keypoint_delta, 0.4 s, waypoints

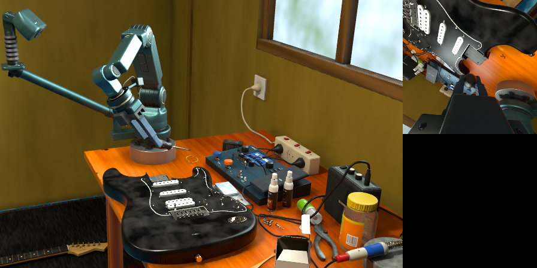R -114 503 1310, 53 83 15, -69 32 65, 23. Camera 1359, 1 34 94, 100 -3 0

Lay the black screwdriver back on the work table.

R501593573505484541547457521
